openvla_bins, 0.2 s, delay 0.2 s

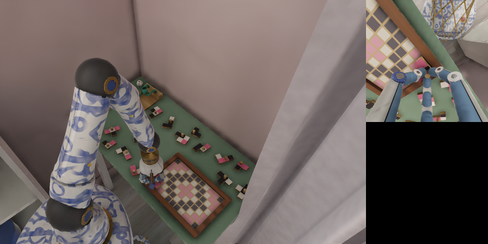R -120 225 1077, -4 64 77, -91 -33 23, 7, tips 0 -11 146, 10 6 146, -10 6 146. Base. Camera 1784, 3 -64 -77

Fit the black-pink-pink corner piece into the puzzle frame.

126 129 130 129 128 128 0 128 128 128 128 128 128 128 128 128 128 128 128
